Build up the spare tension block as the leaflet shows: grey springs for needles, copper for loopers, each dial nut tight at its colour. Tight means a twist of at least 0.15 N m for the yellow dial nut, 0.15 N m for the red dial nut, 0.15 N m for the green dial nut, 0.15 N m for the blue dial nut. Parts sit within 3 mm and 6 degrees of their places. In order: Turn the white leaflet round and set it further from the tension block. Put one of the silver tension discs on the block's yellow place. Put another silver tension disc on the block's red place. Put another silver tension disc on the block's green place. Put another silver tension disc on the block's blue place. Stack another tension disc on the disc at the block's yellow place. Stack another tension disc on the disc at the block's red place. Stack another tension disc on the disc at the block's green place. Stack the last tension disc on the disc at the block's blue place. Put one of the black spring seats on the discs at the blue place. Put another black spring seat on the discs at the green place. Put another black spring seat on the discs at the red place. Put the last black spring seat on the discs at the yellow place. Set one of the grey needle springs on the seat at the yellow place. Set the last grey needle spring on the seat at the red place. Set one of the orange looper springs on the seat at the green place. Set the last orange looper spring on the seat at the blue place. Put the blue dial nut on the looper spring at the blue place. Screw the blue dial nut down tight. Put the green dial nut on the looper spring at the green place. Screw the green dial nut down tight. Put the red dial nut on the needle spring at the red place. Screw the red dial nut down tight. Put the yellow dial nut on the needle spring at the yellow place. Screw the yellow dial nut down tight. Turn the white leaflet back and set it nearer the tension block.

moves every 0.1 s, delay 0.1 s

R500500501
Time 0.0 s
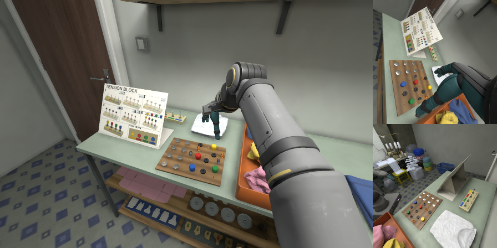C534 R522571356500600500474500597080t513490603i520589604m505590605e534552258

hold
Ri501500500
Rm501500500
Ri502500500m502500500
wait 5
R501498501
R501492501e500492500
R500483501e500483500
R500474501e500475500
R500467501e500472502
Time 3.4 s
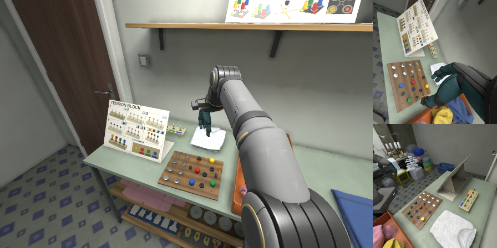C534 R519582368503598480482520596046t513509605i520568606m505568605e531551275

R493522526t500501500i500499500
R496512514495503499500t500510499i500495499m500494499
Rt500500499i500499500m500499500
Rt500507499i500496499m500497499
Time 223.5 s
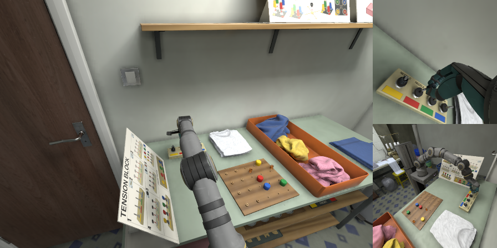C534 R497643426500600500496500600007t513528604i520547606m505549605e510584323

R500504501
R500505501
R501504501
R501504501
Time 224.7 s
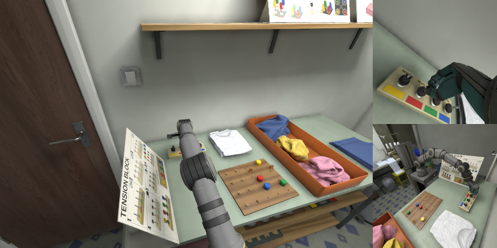C534 R497648427500600500496500600007t513528604i520547606m505549605e510586324

R500507500
R500507500
R500509500
R501509500
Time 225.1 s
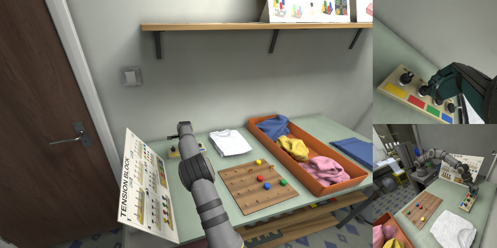C534 R497651427500600500496500600007t513528604i520547606m505549605e509587325

R501507500
hold
hold
hold
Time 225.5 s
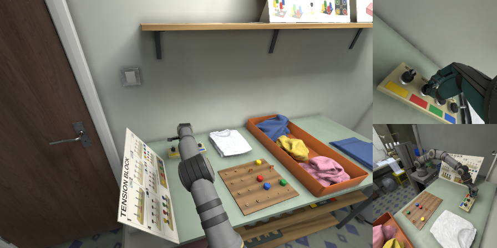C534 R497653427500600500496500600007t513528604i520547606m505549605e509588325

hold
R500500500500499500500t500505498i500497499m500498499
R500500500500498500500t500499500i500499500m500499500
Ri500501500m500501500
R501497500500498500500t500499500i499502500m500502500
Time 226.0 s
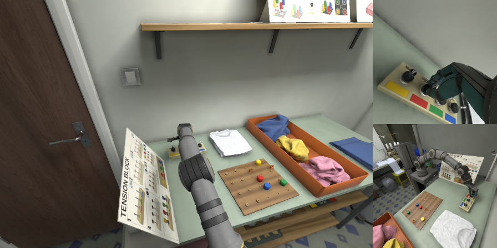C534 R497654427500600500495500600008t513527604i520548606m505549605e509588325

R501487500t500498500i500503500m500503500
R502475499t500497500i500503500m500503500
R510464496500501500500t500493500i500509500m500508500
R522461491500503500500t500495500
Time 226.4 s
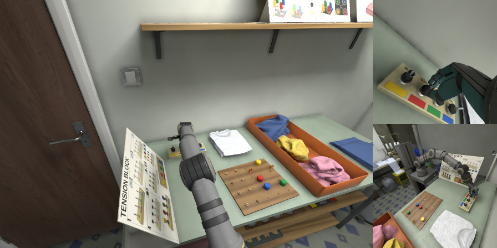C534 R497650427500600500494500600014t513525604i520551606m505552605e510587325

R539466484500505500500t500497500
R553476478500506500500
R562486475500507500500
R566493473500507500500
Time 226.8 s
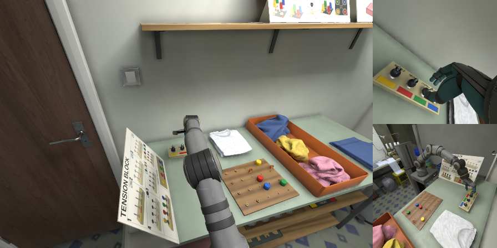C534 R507639423500600500498500600026t512520604i520558606m505558605e513577319

R567497472499507500500
R567499472499507500500
R567500472499507500500
R567500473500507500500
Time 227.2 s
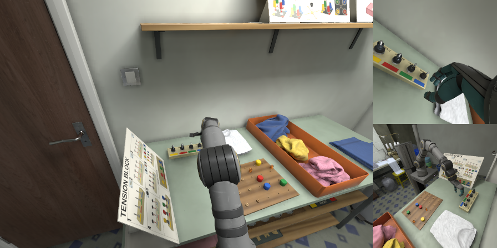C534 R528638413500600500506500600026t512520604i520559606m505559605e521567313

R567500473500507500500
R567500473500507500500
R567500472499507500500
R567500472499507500500
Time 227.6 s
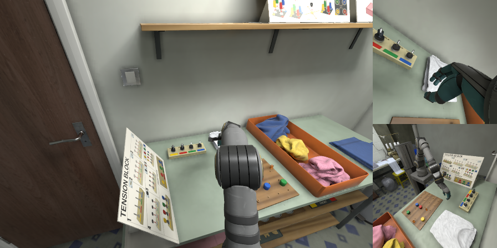C534 R550638404500600501514499599026t512520604i520559606m505559605e529562308

R567500472499507500500
R566502473500506499500
R560510475500506499500
R552520479500506500500
